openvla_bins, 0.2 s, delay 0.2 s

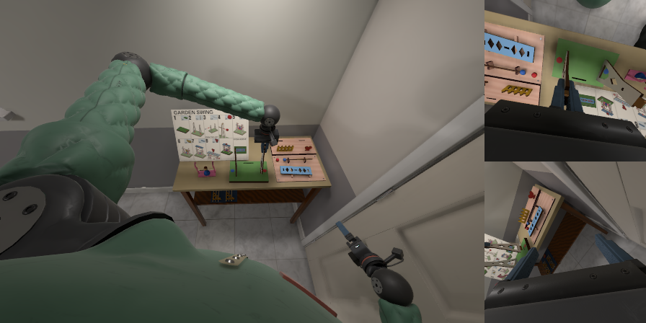R 432 296 659, 4 -30 95, 69 69 19, 110. L 112 -59 827, 0 62 79, -100 1 0, 6. Base. Head 23 52. Camera 817, 0 -62 -79

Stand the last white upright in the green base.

128 128 128 128 128 128 255 128 130 131 128 128 128 0 128 128 128 128 128
